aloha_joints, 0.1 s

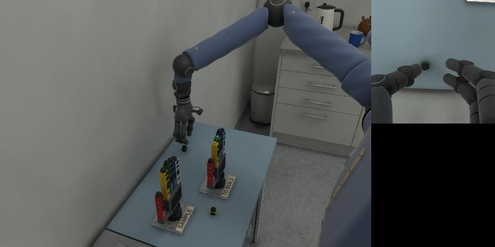R joints 114 31 -125 97 -67 18 57, 808 -205 105, -2 -1 -100, -12 99 -1, 39, tips 0 -32 176, 15 31 178, -15 30 178. Torso joints 630. Base. Camera 176 768 941, 45 -70 -55, -85 -52 -4
[1.987, 0.537, -2.173, 1.697, -1.171, 0.318, 0.994, 0.26, 0.000, -0.032, 0.176, 0.015, 0.031, 0.178, -0.015, 0.030, 0.178, 0.630, 0.000, 0.000, 0.000]

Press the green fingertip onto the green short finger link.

[1.931, 0.545, -2.180, 1.643, -1.143, 0.264, 1.087, 0.26, 0.000, -0.031, 0.176, 0.015, 0.031, 0.178, -0.015, 0.029, 0.178, 0.631, 0.000, 0.000, 0.000]
